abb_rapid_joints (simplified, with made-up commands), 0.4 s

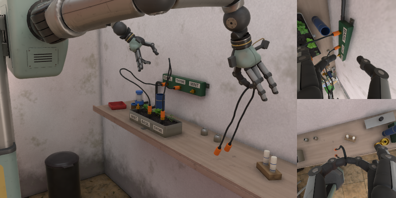R joints 118 67 -114 86 -71 4 -157, 620 -500 1147, 39 1 -92, -7 -100 -4, 0, tips 0 -11 129, 23 78 145, 0 6 132, -23 78 145. L joints 71 59 -60 96 -55 -6 -64, 703 257 1163, 62 -43 -66, 76 11 64, 53, tips 0 36 145, 23 -98 133, 0 -34 146, -23 -98 133. Torso joints 837. Base. Camera -140 -1134 1349, 49 83 -25, 86 -51 1
T_ROB_R: MoveAbsJ [117.8,67.5,-113.6,85.6,-70.9,3.8,-157.0], v10, fine, tool0;
T_ROB_R: g_MoveTo 0.0;
T_ROB_R: Set_thumb [0.0,-11.0,129.4];
T_ROB_R: Set_index [23.0,78.1,145.0];
T_ROB_R: Set_middle [0.0,5.8,132.3];
T_ROB_R: Set_ring [-23.0,78.0,145.3];
T_ROB_L: MoveAbsJ [71.1,59.4,-59.7,96.2,-55.3,-5.8,-64.0], v10, fine, tool0;
T_ROB_L: g_MoveTo 53.0;
T_ROB_L: Set_thumb [0.0,36.3,145.1];
T_ROB_L: Set_index [23.0,-97.8,133.4];
T_ROB_L: Set_middle [0.0,-34.4,146.2];
T_ROB_L: Set_ring [-23.0,-97.8,133.4];
Set_torso [836.6];
Set_base [0.0,0.0,0.0];

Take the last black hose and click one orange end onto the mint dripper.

T_ROB_R: MoveAbsJ [121.6,68.7,-114.4,84.7,-72.1,5.8,-158.9], v80, fine, tool0;
T_ROB_R: Set_thumb [0.0,-5.8,126.4];
T_ROB_R: Set_index [23.0,78.5,144.8];
T_ROB_R: Set_middle [0.0,-4.4,125.0];
T_ROB_R: Set_ring [-23.0,77.8,145.4];
T_ROB_L: MoveAbsJ [71.0,59.4,-59.8,96.2,-55.2,-5.9,-64.1], v10, fine, tool0;
T_ROB_L: g_MoveTo 53.3;
T_ROB_L: Set_thumb [0.0,36.8,145.1];
T_ROB_L: Set_index [23.0,-102.3,128.7];
T_ROB_L: Set_middle [0.0,-34.7,146.2];
T_ROB_L: Set_ring [-23.0,-102.3,128.7];
Set_torso [837.4];
Set_base [0.0,-0.2,0.0];
